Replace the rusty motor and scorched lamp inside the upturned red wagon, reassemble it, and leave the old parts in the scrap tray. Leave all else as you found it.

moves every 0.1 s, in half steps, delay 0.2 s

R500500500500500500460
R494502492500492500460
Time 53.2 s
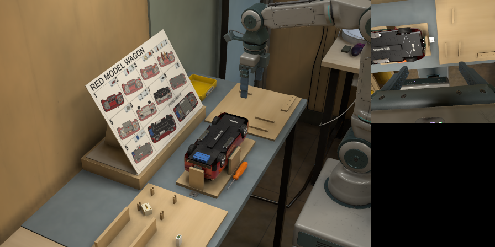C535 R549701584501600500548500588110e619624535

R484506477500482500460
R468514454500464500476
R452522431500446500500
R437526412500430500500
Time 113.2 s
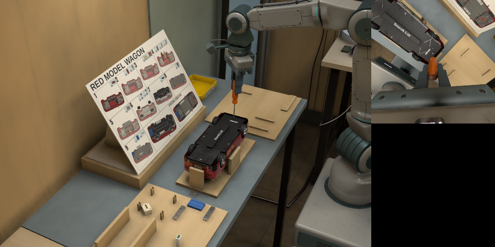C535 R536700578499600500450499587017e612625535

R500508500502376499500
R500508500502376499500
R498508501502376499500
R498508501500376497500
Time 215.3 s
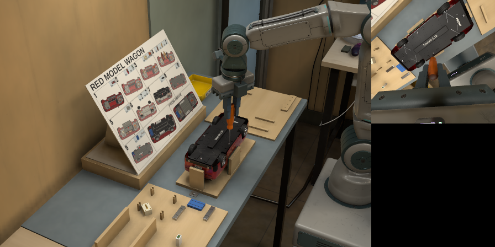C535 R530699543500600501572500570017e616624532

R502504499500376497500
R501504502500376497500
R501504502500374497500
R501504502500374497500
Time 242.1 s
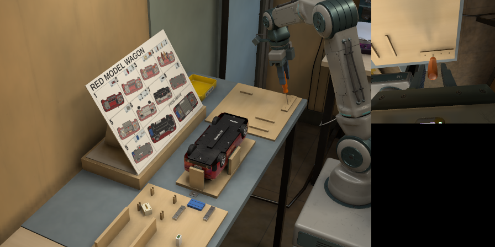C535 R585723633521597489548500588032e598633562

R484436503500498500500
R477448488500488500500
R467470465501478502500
R451490437501464504500
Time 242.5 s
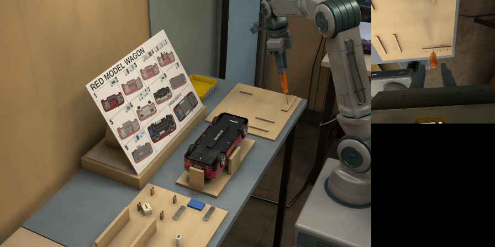C535 R581711633521597490545500589032e599631559

R436502415501452507500
R427510400502444509500
R423514392500442510500
R421514389499440508500
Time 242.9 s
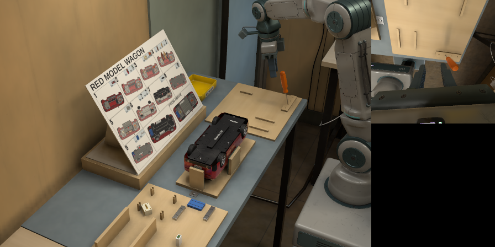C535 R568710617519598498514500599032e605627548

R418514389498438510500
R418514386498438510500
R421512386496438508500
R419512388495438509500
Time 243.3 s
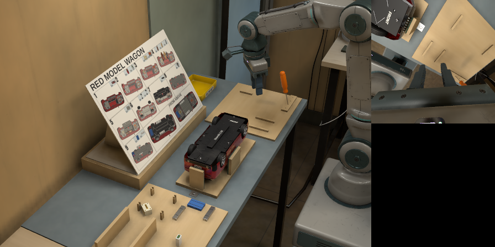C535 R551713593512599504469500595032e611625540

R417514387493440508500
R421514386493440508500
R423512390492442506500
R433510405492450506500
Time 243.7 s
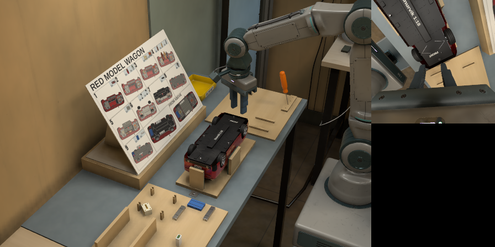C535 R534716569504600504430500572032e609625537

R447512425494460505500
R467518452495474504500
R483522475498486501500
R494516492
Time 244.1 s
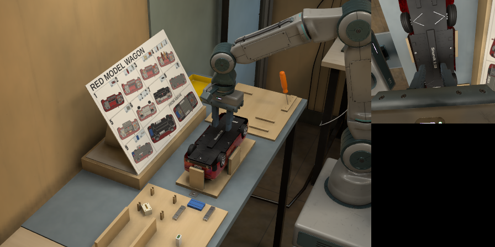C535 R523719553501600500412500548032e603626537

R499506498
hold
hold
R497506503498502501500
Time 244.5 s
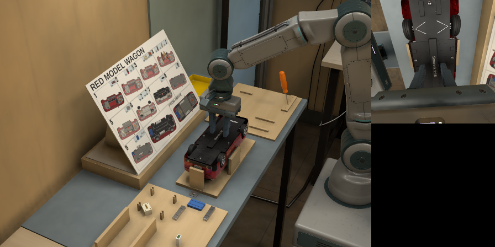C535 R522721552501600500411500546032e602627537

R495514504
R495518504
R498516501
hold
